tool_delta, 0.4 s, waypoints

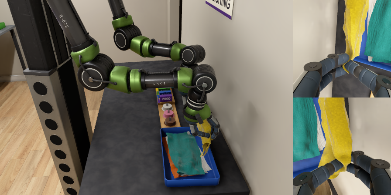R 200 563 677, 45 89 5, 89 -45 4, 0, tips 0 -5 141, 12 7 144, -12 9 145. L 200 559 857, 46 89 -5, -89 46 -3, 0, tips 0 13 142, 12 3 144, -12 1 143. Base. Camera 737, -2 50 86, 100 5 0

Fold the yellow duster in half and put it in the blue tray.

R500500500t500518490i500484492m500482491 L501501499t500479489i500517489m500514492 B500500500
